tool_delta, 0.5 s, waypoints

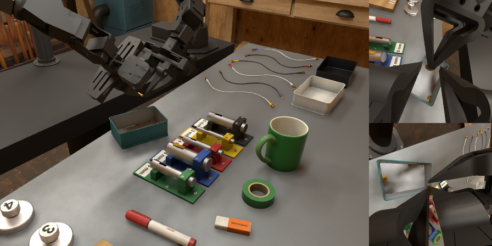R -101 352 679, 42 81 41, 55 -59 59, 4. L -90 354 694, -53 69 -49, -72 -5 69, 31. Camera 476, 0 54 84, 100 -1 0

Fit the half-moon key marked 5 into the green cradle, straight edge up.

R416466483529503489496 L448511400503478494500
